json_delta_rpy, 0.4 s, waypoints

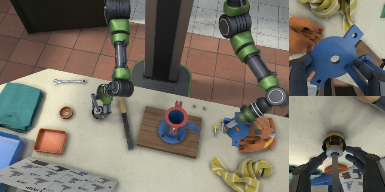R 533 -241 56, 37 -30 -88, 66 75 2, 43, tips 0 -32 146, 12 29 147, -12 28 146. L 551 370 160, 12 -17 -98, 48 -85 20, 66, tips 0 43 143, 12 -41 145, -12 -39 145. Camera 1038 64 1277, -45 -8 -89, -18 98 1

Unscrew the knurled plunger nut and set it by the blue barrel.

{"right": {"position": {"x": -0.1, "y": 1.6, "z": 1.6}, "rotation": {"roll": -0.2, "pitch": 1.1, "yaw": -22.0}, "grip": 0.31, "thumb": {"thumb_x": 0.0, "thumb_y": 0.8, "thumb_z": 0.2}, "index": {"index_x": 0.0, "index_y": -3.2, "index_z": 0.2}, "middle": {"middle_x": 0.0, "middle_y": -3.9, "middle_z": 0.9}}, "left": {"position": {"x": -0.3, "y": 0.0, "z": 1.9}, "rotation": {"roll": 0.0, "pitch": -0.1, "yaw": 0.0}, "grip": 0.41, "thumb": {"thumb_x": 0.0, "thumb_y": -29.1, "thumb_z": -7.0}, "index": {"index_x": 0.0, "index_y": 20.8, "index_z": -2.4}, "middle": {"middle_x": 0.0, "middle_y": 15.5, "middle_z": -1.6}}}
